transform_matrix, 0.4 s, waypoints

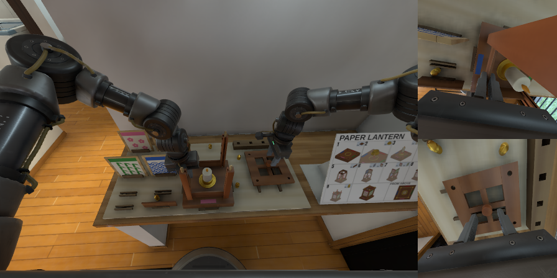R 521 -279 93, 0 0 -100, 100 7 0, 44. L 433 74 110, 0 -13 -99, 5 -99 13, 6. Base. Head 0 48. Camera 129 -8 656, 67 0 -74, 0 -100 -1
right matrix: -0.072 0.997 0.001 0.521 0.997 0.072 0.003 -0.279 0.003 0.001 -1.000 0.093; gripper: 0.044
left matrix: 0.999 0.045 0.000 0.433 0.045 -0.990 -0.133 0.074 -0.006 0.132 -0.991 0.110; gripper: 0.006
base: 0.000 0.000 0.000
head: 0.000 0.836

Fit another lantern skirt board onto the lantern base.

right matrix: -0.073 0.997 0.000 0.521 0.997 0.073 0.003 -0.279 0.003 0.001 -1.000 0.093
left matrix: 0.999 0.047 0.005 0.433 0.047 -0.991 -0.123 0.073 -0.001 0.124 -0.992 0.086; gripper: 0.021
